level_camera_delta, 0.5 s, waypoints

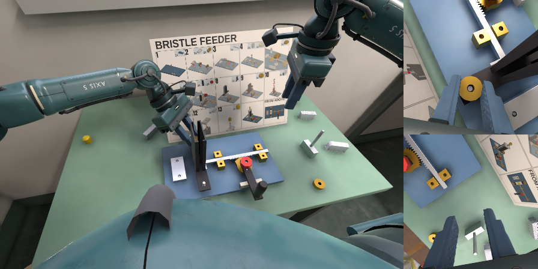R 216 276 348, 0 100 0, 14 0 99, 32. L -25 397 320, 52 82 -24, -43 0 -91, 25. Base. Head -12 50. Camera 1258, 0 77 64, 100 0 0

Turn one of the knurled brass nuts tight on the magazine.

R500500500 L500500500501507500510 B500500500
